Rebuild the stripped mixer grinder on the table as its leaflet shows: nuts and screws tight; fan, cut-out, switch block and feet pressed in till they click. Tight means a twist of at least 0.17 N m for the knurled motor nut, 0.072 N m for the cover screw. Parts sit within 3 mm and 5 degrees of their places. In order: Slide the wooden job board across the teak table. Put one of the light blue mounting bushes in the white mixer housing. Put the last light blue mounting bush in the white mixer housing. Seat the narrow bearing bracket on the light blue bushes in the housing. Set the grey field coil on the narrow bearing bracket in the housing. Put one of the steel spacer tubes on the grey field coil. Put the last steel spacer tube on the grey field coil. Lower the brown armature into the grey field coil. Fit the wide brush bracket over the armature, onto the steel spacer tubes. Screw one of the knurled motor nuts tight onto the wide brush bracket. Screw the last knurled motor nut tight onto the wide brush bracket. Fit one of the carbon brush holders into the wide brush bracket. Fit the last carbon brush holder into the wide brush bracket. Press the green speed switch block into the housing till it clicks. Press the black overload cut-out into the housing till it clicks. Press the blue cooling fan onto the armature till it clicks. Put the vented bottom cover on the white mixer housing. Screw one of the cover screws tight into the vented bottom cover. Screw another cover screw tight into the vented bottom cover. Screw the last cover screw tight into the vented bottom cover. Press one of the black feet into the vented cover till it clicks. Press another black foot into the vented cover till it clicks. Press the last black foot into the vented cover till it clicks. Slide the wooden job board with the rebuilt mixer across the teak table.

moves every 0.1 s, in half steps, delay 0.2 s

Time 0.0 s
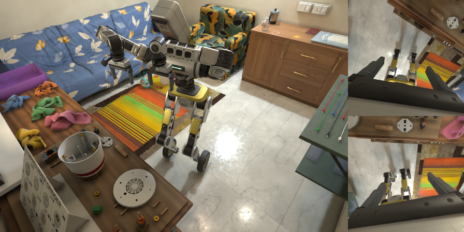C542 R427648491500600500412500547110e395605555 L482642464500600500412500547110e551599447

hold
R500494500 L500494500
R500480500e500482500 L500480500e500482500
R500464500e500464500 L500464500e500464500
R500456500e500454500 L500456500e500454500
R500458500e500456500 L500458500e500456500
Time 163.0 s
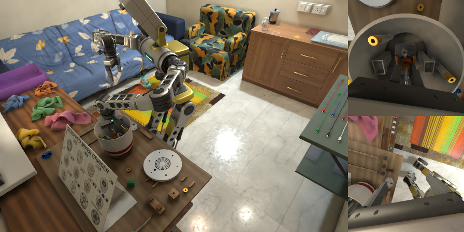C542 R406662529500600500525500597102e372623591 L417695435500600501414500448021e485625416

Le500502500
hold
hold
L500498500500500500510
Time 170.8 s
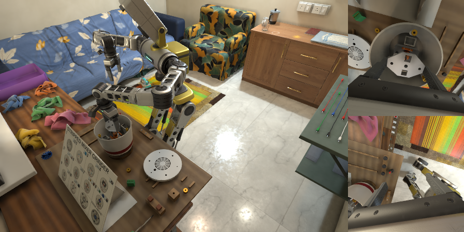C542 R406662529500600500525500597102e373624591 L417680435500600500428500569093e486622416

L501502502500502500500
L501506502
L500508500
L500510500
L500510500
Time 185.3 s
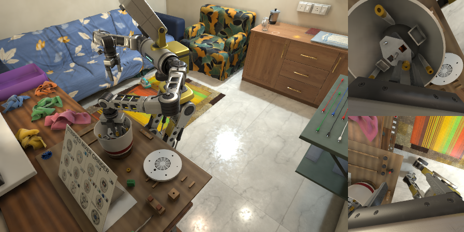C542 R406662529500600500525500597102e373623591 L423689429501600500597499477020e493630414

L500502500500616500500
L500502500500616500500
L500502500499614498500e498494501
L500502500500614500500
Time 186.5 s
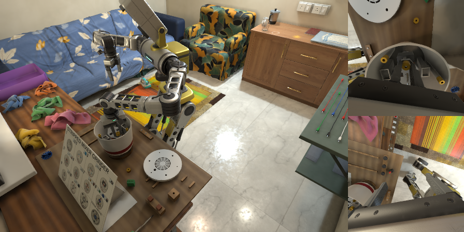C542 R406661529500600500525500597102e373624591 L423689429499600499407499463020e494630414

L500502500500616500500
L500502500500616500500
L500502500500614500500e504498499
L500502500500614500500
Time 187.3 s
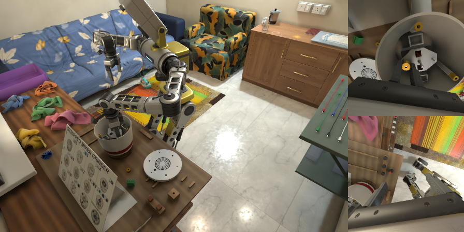C542 R406662529500600500525500597102e373624591 L423689429500600501479499598020e494631414

hold
hold
hold
L500502500500498500510
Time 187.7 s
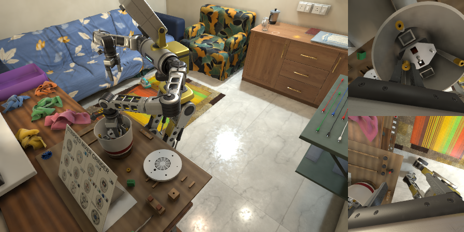C542 R406662529500600500525500597102e373624591 L423689429500600501497499600020e494631414

L500502500500498500508
hold
hold
L500500500500482500500
L500500500500450500500
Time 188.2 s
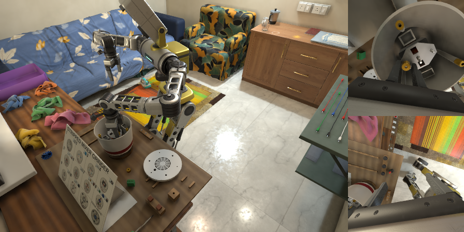C542 R406662529500600500525500597102e373624591 L423690429500600501496499600028e494631414

L500500500500420500500e504496499
L500500500500400500500
L500500500500388500500
L500500500500384500500e500498500
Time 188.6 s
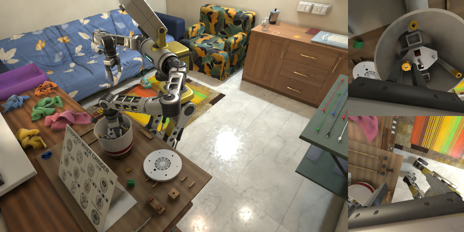C542 R406661529500600500525500597102e373623591 L423690429499600501455499590028e494631414

L500500500500384500500
L500500500498384501500
L500502500500384500500e498494501
L500500500500384500500
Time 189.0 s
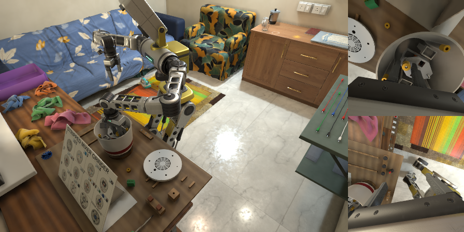C542 R406661529500600500525500597102e373623591 L423690429499600500407499536028e494630414

L499498498500384500500
L500498500500384500500
L500502500500384500500
L500502500498384501500
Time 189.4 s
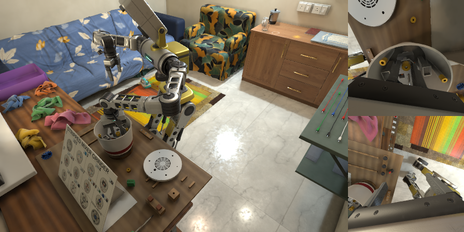C542 R406662529500600500525500597102e373624591 L423690429500600499412499453028e494630414

L500500500498384501500e500496500
L500500500500384500500
L500500500500384500500
L500500500500384500500
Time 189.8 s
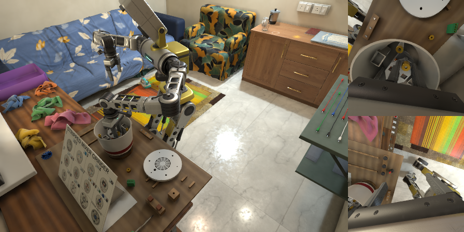C542 R406661529500600500525500597102e373624591 L423690429500600498477499403028e493630414

L500500500500384500500e500498500
L500500500500384500500
L500500500500384500500
L501500502500384500500e504496499
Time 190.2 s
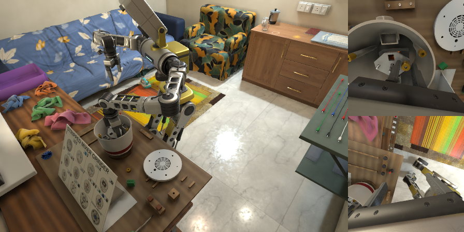C542 R406662529500600500525500597102e373624591 L423690429501600499559499419028e493630414

L500500500500384500500
L500500500500384500500
L500500500500384500500
L500500500500386500500e504498499
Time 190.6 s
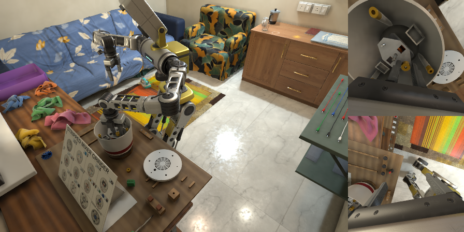C542 R406662529500600500525500597102e373623591 L423690429501600500600499491028e493629414

L500500500500396500500
L500500500500416500500
L500500500500444500489
hold
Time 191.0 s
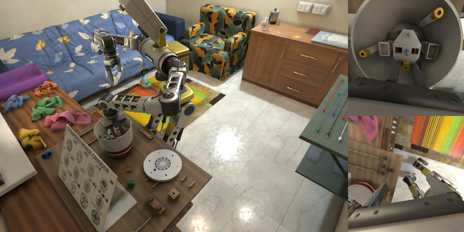C542 R406662529500600500525500597102e373623591 L423690429501600501574499567028e493630414

L501500502500494500500
hold
L500500500500518500500
L500500500500550500500
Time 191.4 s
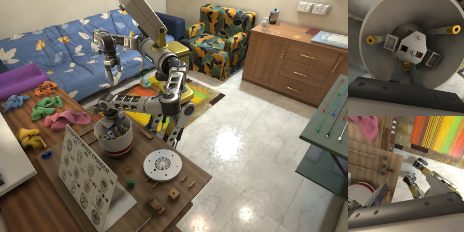C542 R406662529500600500525500597102e373623591 L423690429500600501555499583020e494630414

L500500500500580500500e500494500
L500500500500602500500
L501500502500612500500
L501500502500616500500
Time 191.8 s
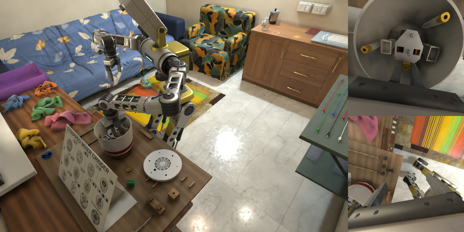C542 R406661529500600500525500597102e373623591 L423690429500600501579499561021e493629414

L501500502500616500500
L501500502500616500500
L500500500500616500500e498494501
L500500500500616500500
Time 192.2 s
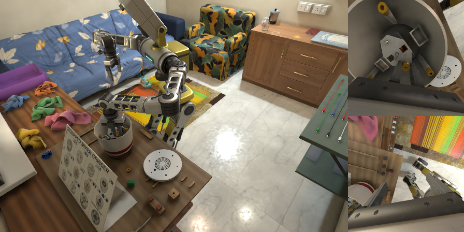C542 R406662529500600500525500597102e372623591 L423690429501600500598499482021e493630414

L502500499500616500500
L502500499500616500500
L502500499500616500500
L502500499500616500500
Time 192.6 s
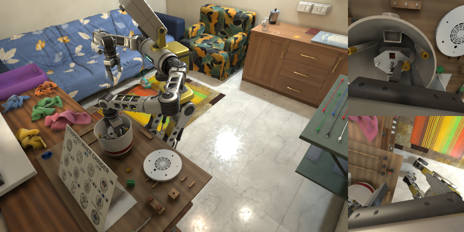C542 R406662529500600500525500597102e373624591 L423690429501600500551499414021e493630414

L502500499500616500500e504496499
L502500499500616500500
L502500499498616501500
L500500500498616501500
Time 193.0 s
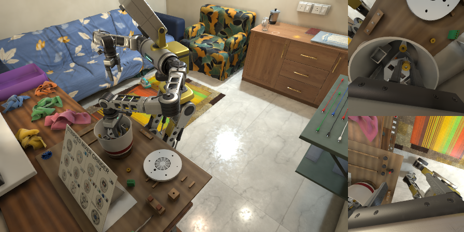C542 R406661529500600500525500597102e373624591 L423690429500600499469499405021e493630414

L500500500500616500500
L500500500500616500500e498494501
L500500500500616500500
L500500500500616500500
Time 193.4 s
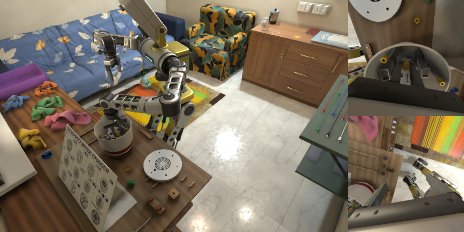C542 R406662529500600500525500597102e373623591 L423690429499600499408499461021e494631414

L500500500500616500500
L500500500500616500500
L500500500500616500500
L500500500500616500500e500498500
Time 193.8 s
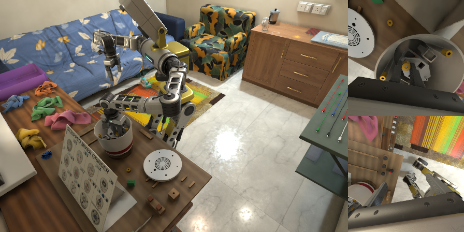C542 R406662529500600500525500597102e373624591 L423690429499600500410499544021e494630414

L500500500500604500500
L500500500500584500500
L500500500500554500500
L500500500500524500500
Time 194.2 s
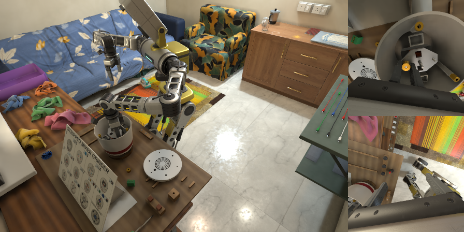C542 R406661529500600500525500597102e373624591 L423690429500600501471499596021e494631414

hold
hold
L500500500500500500510
L500500500500500500508
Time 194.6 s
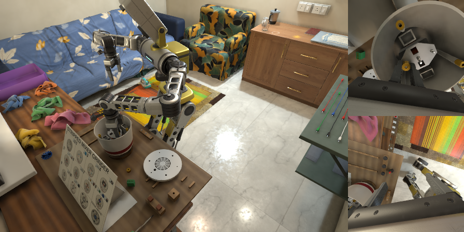C542 R406662529500600500525500597102e373624591 L423690429500600501496499600021e494631414

hold
hold
L500500500500496500500
L500500500500468500500
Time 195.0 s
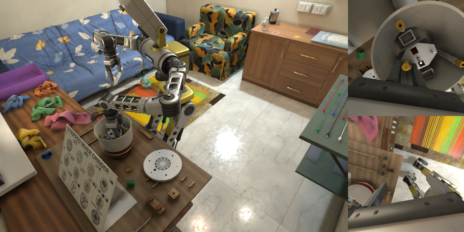C542 R406662529500600500525500597102e373624591 L423690429500600501496499600029e494631414

L500500500500434500500
L500500500500408500500e504496499
L500500500500392500500
L500500500500386500500
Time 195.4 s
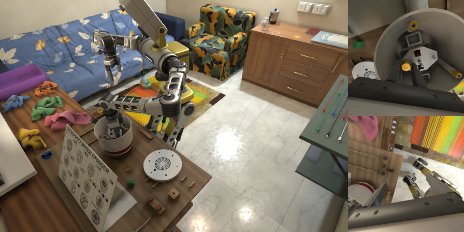C542 R406662529500600500525500597102e373624591 L423690429500600501464499593029e494631414

L500500500500384500500
L500500500498384501500e498492501
L500500500500384500500
L500498500500384500500
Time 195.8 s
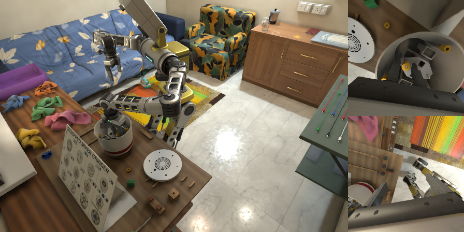C542 R406662529500600500525500597102e373623591 L423690429499600500407499535029e494631414

L499500498500384500500
L500502500500386500500
L500500500500384500500
L500500500500384500500e500494500
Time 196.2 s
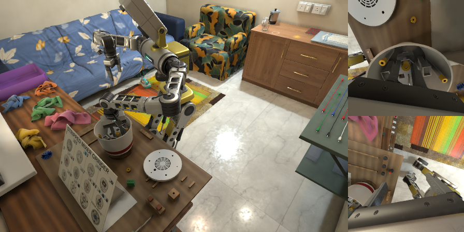C542 R406662529500600500525500597102e373624591 L423690429499600499412499453029e494630414

L500500500500384500500
L500500500500384500500
L500500500500384500500
L502500499500386500500
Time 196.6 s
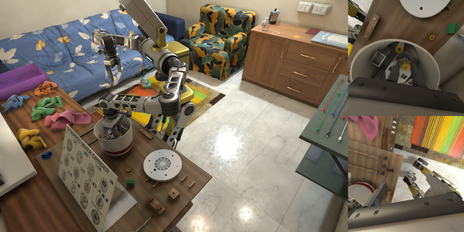C542 R406662529500600500525500597102e373623591 L423690429500600499477499403029e493630414

L502500499500386500500
L500500500500384500500e500496500
L500500500500384500500
L498500501500384500500
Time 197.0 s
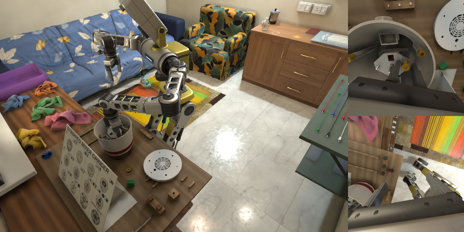C542 R406662529500600500525500597102e373624591 L423690429501600500558499419029e493630414

L501502502499384498500
L500500500499384498500e500496500
L500498500500384500500
L500498500500384500500
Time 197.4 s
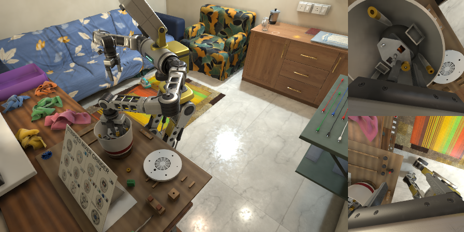C542 R406662529500600500525500597102e373623591 L423690429502600500600499490029e493630414

L501502502500388500500
L500500500500406500500e503492501
L500500500500430500489
L498498501500460500500
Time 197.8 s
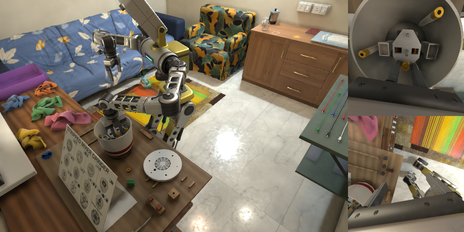C542 R406662529500600500525500597102e373623591 L423690429501600501574499567029e493630414

hold
hold
L500500500500506500500
L500500500500534500500
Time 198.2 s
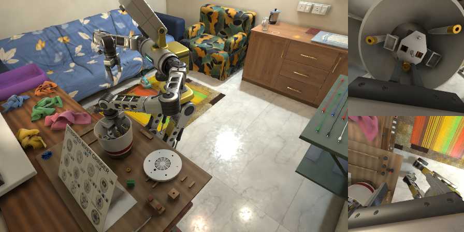C542 R406661529500600500525500597102e373624591 L423690429500600501556499583021e493629414

L500500500500566500500
L500500500500592500500
L500500500500608500500
L500500500500614500500
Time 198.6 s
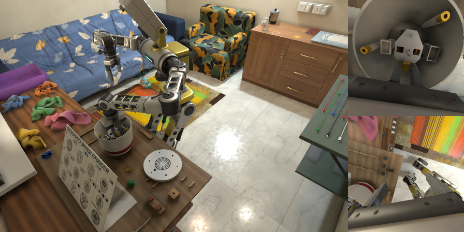C542 R406662529500600500525500597102e373624591 L423690429501600501580499561021e493629414

L501500502500616500500e500498500
L501500502500616500500
L501500502500616500500
L501500502500616500500
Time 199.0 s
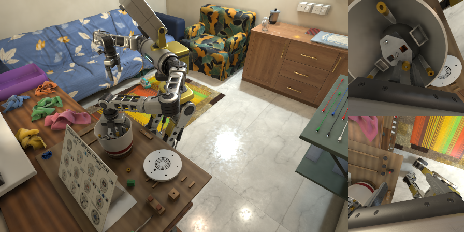C542 R406661529500600500525500597102e373624591 L423690429501600500598499481021e493630414

L501500502500616500500e500498500
L502500499500616500500
L502500499499616498500
L502500499499616498500
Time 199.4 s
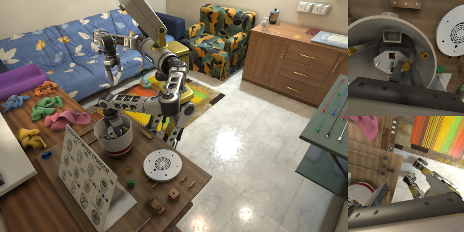C542 R406661529500600500525500597102e373623591 L423690429500600499551499414021e493630414

L502500499499616498500
L502500499500616500500e503494501
L502500499500616500500
L502500499500616500500
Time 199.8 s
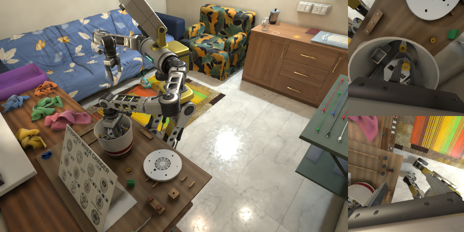C542 R406662529500600500525500597102e373623591 L423690429500600499468499405021e493631414

L502500499500616500500
L502500499500616500500
L499500498500616500500
L499500498498616501500e500498500
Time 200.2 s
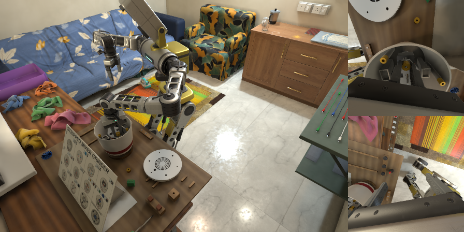C542 R406662529500600500525500597102e373624591 L423690429499600500407499462021e494630414

L499500498498616501500
L499500498500616500500
L499500498500614500500
L500500500498616501500e498496501
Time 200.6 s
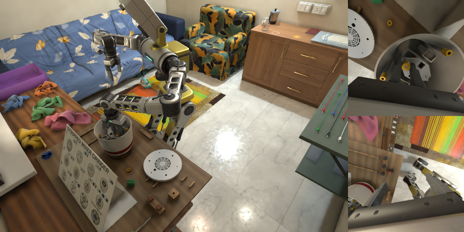C542 R406662529500600500525500597102e373623591 L423690429499600500411499545021e494631414

L500500500498612501500
L500500500500594500500
L500500500500572500500
L500500500500540500500
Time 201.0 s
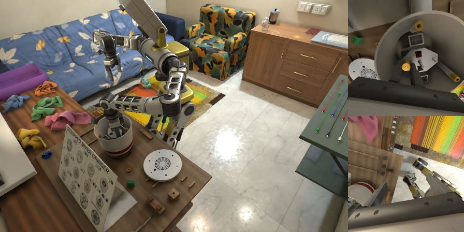C542 R406662529500600500525500597102e373624591 L423690429499600501472499596021e494630414

L500500500500514500500
hold
hold
L498500501500500500510
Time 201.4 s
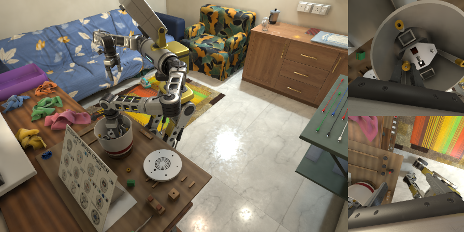C542 R406662529500600500525500597102e373624591 L423690429499600501497499600021e494631414

L498500501500500500508
hold
hold
L502500499500494500500
L500500500500466500500
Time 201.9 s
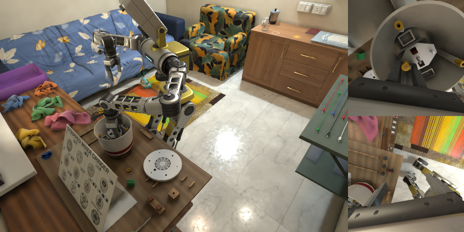C542 R406662529500600500525500597102e373624591 L423690430499600501497499600029e494631414

L500500500500434500500
L500500500500408500500
L500500500500392500500e500496500
L500500500500386500500
